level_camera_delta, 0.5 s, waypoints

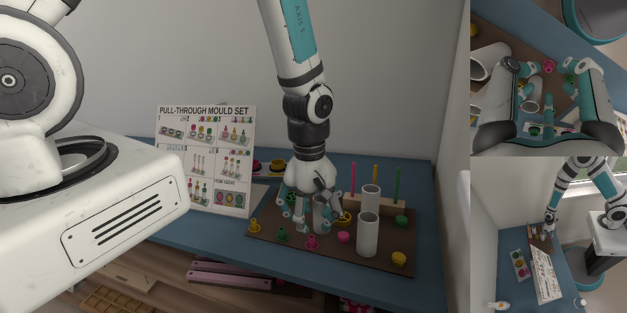R 109 409 522, 0 100 0, -62 0 78, 54, tips 0 -35 146, 34 -11 146, 21 28 146, -20 28 146, -33 -11 146. Base. Camera 495, -6 42 90, 99 13 0

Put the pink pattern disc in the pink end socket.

R500524500500503500476t500512498i485504497m491487497r508488497l516506497
